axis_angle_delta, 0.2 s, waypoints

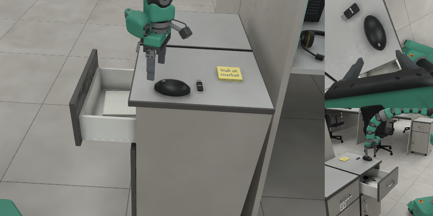R 695 -184 760, -1 0 -100, -86 -50 1, 93. Camera 116 -801 1263, 56 56 -61, 73 -68 4

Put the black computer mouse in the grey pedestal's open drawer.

position: 1.6 -3.8 -0.1; rotation: 0.03 -0.02 1.00 7.9
